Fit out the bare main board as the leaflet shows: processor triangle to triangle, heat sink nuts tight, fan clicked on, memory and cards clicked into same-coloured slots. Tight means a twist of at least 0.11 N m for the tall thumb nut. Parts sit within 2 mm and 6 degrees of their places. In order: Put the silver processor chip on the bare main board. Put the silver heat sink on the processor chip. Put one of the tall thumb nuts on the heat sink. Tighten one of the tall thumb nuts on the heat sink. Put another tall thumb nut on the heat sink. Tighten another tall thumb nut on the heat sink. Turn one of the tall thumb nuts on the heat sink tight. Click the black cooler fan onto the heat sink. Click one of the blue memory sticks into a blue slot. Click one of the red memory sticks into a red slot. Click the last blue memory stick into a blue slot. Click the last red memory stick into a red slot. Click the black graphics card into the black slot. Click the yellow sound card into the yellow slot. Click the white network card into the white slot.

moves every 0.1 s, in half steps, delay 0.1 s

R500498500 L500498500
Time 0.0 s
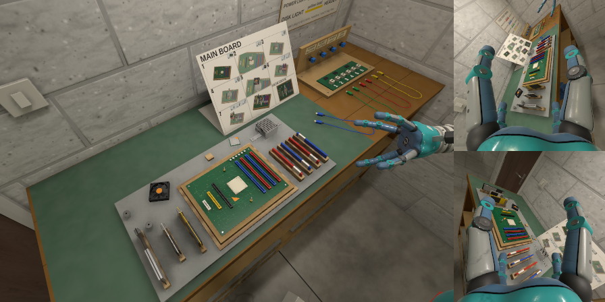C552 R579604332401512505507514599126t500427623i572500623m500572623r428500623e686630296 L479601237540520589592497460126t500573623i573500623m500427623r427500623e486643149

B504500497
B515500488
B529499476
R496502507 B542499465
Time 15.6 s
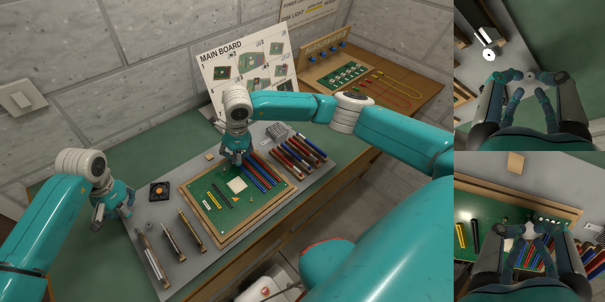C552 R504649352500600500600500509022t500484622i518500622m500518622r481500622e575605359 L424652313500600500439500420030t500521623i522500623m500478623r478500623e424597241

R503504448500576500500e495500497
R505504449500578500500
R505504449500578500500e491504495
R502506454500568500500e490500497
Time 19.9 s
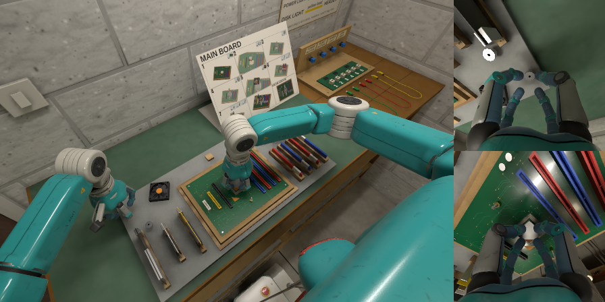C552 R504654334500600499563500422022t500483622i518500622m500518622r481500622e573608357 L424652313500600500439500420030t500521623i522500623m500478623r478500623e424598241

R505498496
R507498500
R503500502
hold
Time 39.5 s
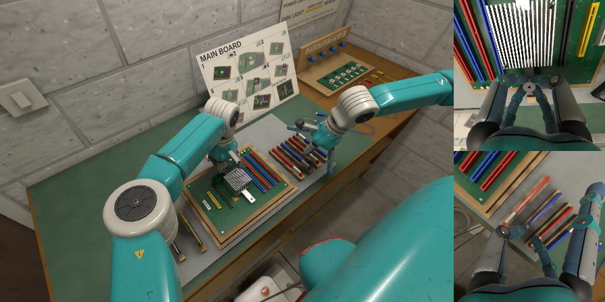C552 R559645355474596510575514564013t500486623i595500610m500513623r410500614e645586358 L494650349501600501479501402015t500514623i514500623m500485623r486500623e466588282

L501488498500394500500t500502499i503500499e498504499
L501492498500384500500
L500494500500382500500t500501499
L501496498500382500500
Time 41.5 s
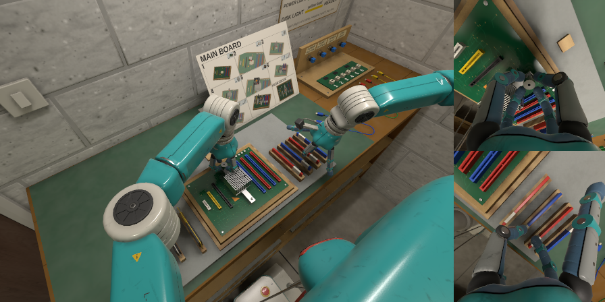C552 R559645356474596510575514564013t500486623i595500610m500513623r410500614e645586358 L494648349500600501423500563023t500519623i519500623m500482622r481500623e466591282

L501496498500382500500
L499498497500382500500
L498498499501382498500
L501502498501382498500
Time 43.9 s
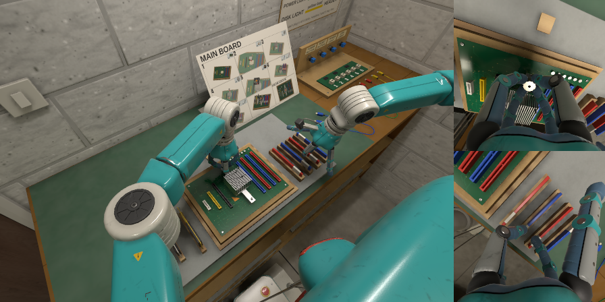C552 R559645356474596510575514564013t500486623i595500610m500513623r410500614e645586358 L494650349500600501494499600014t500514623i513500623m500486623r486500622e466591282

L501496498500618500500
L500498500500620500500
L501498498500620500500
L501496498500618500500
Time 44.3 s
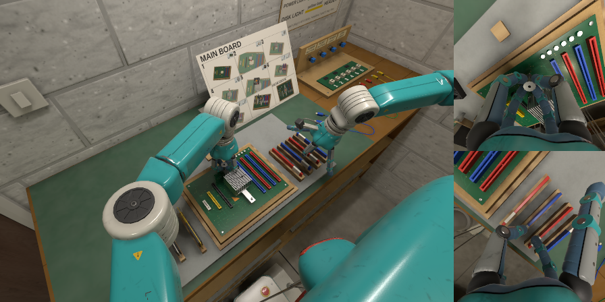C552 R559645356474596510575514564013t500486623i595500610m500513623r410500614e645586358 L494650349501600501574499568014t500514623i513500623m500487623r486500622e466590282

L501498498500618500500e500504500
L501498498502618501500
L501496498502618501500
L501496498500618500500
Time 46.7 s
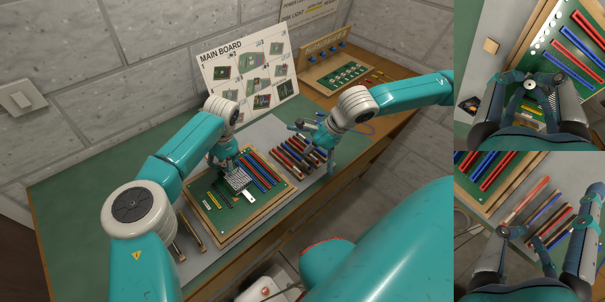C552 R559645356474596510575514564013t500486623i595500610m500513623r410500614e645586358 L494648349501600501584499554024t500519623i519500623m500481623r482500622e466589282

L503498499500382500500r498500501e503510499
L503498499500382500500
L501498498500382500500
L501498498501382498500
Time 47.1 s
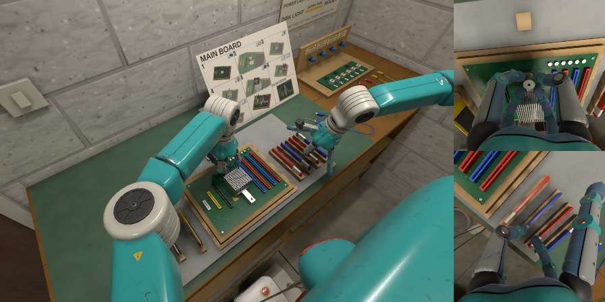C552 R559645355474596510575514564013t500486623i595500610m500513623r410500614e645586358 L494648349500600501511499599024t500519623i519500623m500481623r481500623e466590282

L501498498501382498500
L501496498500382500500
L501496498498380499500
L503498499500380500500m500498501
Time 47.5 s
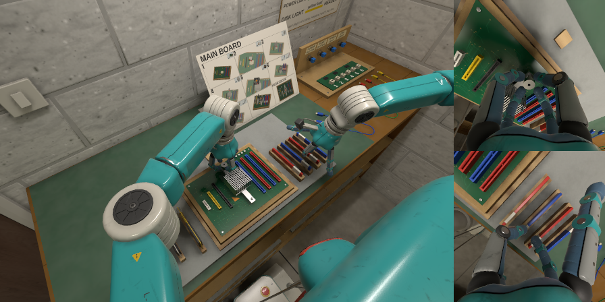C552 R559645356474596510575514564013t500486623i595500610m500513623r410500614e645586358 L494648349500600501430499571023t500519623i519500623m500482622r481500623e466591282

L501498498500382500500
L501496498500382500500e504512500
L501496498500382500500
L501500498501382498500
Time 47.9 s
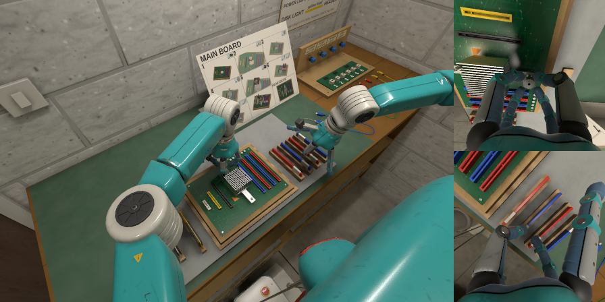C552 R559645356474596510575514564013t500486623i595500610m500513623r410500614e645586358 L494648349500600501400500490025t500519623i519500623m500481623r481500623e467592282

L500502500501382498500
L501504498498408499500t500496501i495500500m500506500r505500500
L502502497498456499500t500496500
L501500498500488500500t500495500i501500500m500506500r505500500
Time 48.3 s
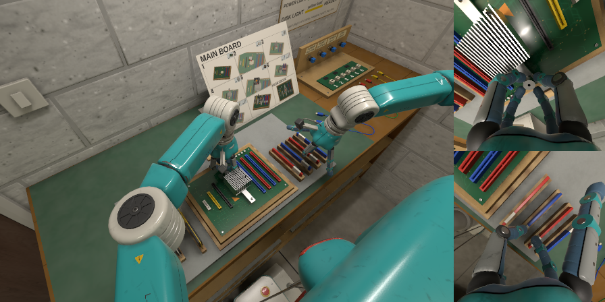C552 R559645356474596510575514564013t500486623i595500610m500513623r410500614e645586358 L494649349501600500433501426021t500517623i516500623m500483624r482500623e467594281

Lt500499500i502500500m500505500r506500500
Lt500497499i494500498m500505498r504500498
Lt500493496i488500495m500510494r508500495
Lm500510494r508500495
L501498498502526501500
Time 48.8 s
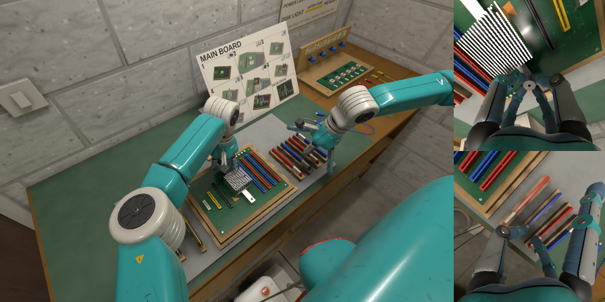C552 R559645356474596510575514564013t500486623i595500610m500513623r410500614e645586358 L494650349501600500434501425016t500515623i515500623m500486624r485500623e467594281

L501498498502574501500
L500496500500606500500
L500496500500616500500
L500498500502618501500
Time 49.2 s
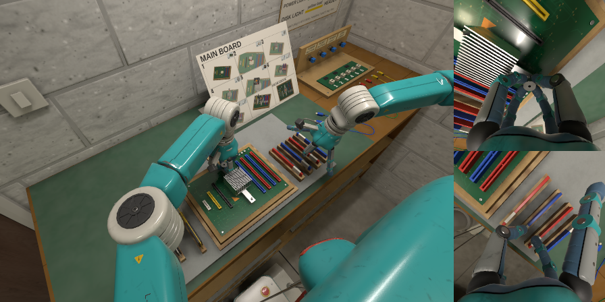C552 R559645355474596510575514564013t500486623i595500610m500513623r410500614e645586358 L494650349501600500407501462015t500515623i514500623m500486623r486500623e467593281

L500498500502620501500t500493496i488500494m501511494r510500495
L500496500501620503500t500492496i487500493m501512493r511500494
L500496500501618503500i486500493m501513493r512500494
L500496500500618500500m501513493
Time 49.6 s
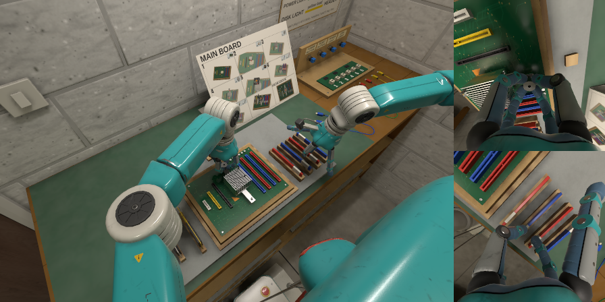C552 R559645355474596510575514564013t500486623i595500610m500513623r410500614e645586358 L494650349500600501413500549015t500514622i514500623m500486623r486500622e467592282

L500496500500618500500m501513493
L500496500502618501500m501513493
L501496498502620501500
L501496498500620500500
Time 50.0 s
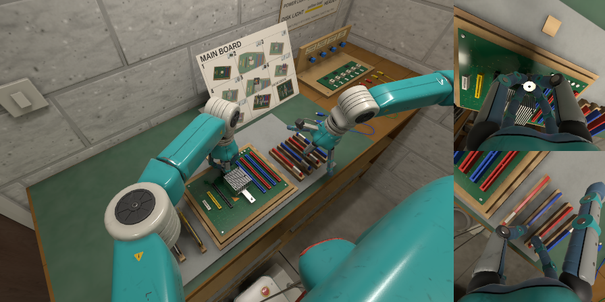C552 R559645355474596510575514564013t500486623i595500610m500513623r410500614e645586358 L494650349500600501482499598014t500514622i514500623m500486623r486500622e466591282

L500498500500618500500
L503498499500618500500i487500494m501513494
L501496498500618500500
L501496498500618500500m501513493
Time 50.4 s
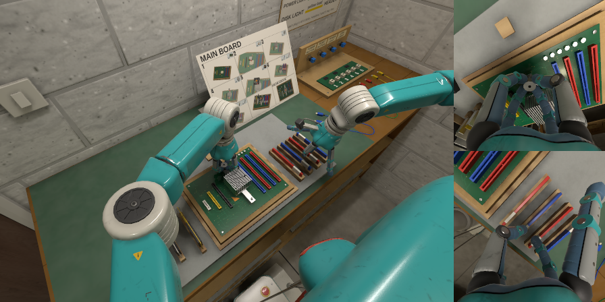C552 R559645355474596510575514564013t500486623i595500610m500513623r410500614e645586358 L494650349501600501565499576014t500514622i514500623m500486623r486500623e466590282

L501498498502618501500i487500493m501513493e498508499
L501498498502620501500m501513493
L501498498500620500500m501512493
L501498498500618500500m501512493
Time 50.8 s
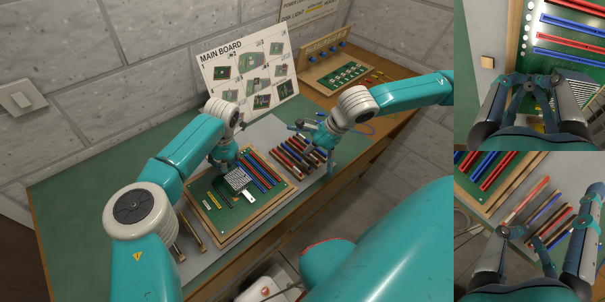C552 R559645356474596510575514564013t500486623i595500610m500513623r410500614e645586358 L494650349501600501600499497014t500514622i514500623m500487623r486500622e466590282

L501496498500618500500m501512493
L501496498500618500500m501512494
L501498498501618503500m502512494
L501496498502618501500m502512494
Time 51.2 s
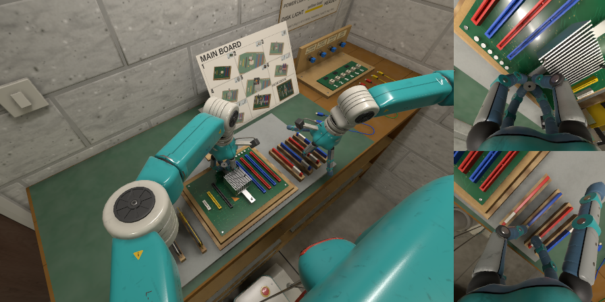C552 R559645356474596510575514564013t500486623i595500610m500513623r410500614e645586358 L494650349501600501561500420014t500514622i514500623m500487622r486500622e466589282

L501496498500620500500m502512494
L501496498500592500500t500496498i493500497m501506497r506500497
L501494498500544500500t500501500i499500500m500501500r501500500
L501492498500486500500t500502500i501500500m500499500r499500500
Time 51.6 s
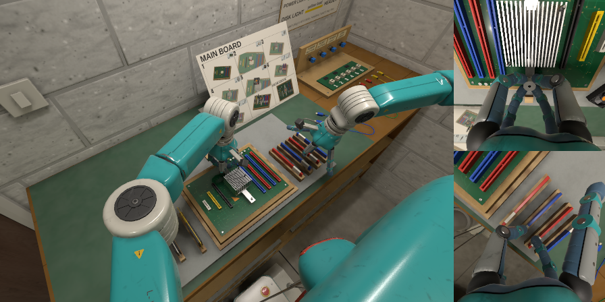C552 R559645356474596510575514564013t500486623i595500610m500513623r410500614e645586358 L494650349501600500484501401015t500514622i514500623m500486623r486500623e466589282

L501490498500428500500t500503500i503500500m500498500r497500500
L501490498500392500500m500498499
L501494498500382500500
L501498498500382500500i502500500m500498500r499500500
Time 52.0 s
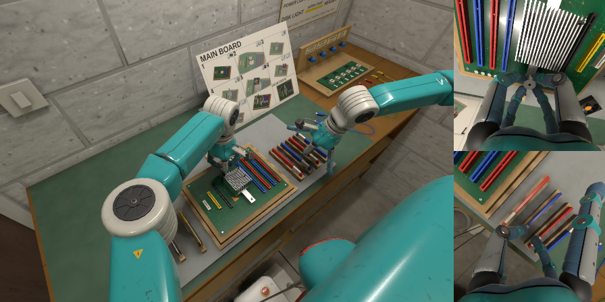C552 R559645356474596510575514564013t500486623i595500610m500513623r410500614e645586358 L494649349501600501525500403020t500517623i516500623m500484623r483500623e466588282

L498498499500382500500t500501500i502500500m500498500r499500500
L498498499500382500500r499500500e498510496
L501496498500382500500m500498500r499500500
L504498498498382499500
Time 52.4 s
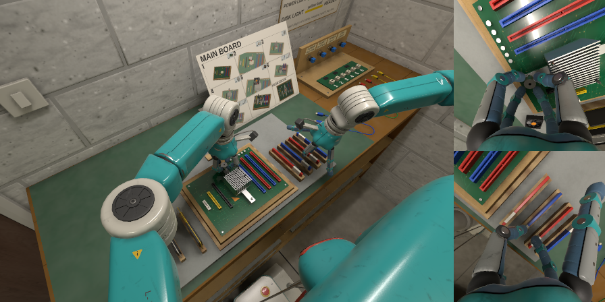C552 R559645356474596510575514564013t500486623i595500610m500513623r410500614e645586358 L494649349501600501591500458023t500518623i518500623m500482623r482500623e466589282

L503496499501382498500
L501498498500382500500
L499498497500382500500
L503496499500382500500
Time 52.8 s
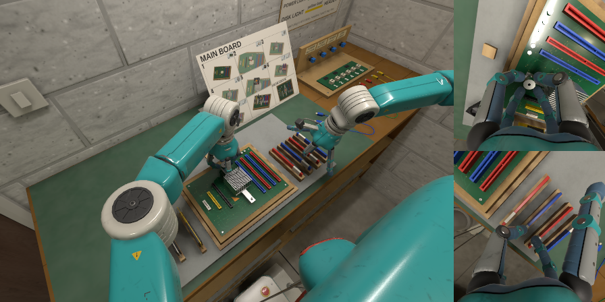C552 R559645356474596510575514564013t500486623i595500610m500513623r410500614e645586358 L494649349501600501590499544025t500519623i519500623m500481623r482500623e466589282

L503496499500380500500r498500501
L501498498500380500500r498500501
L501498498500382500500
L501498498500382500500
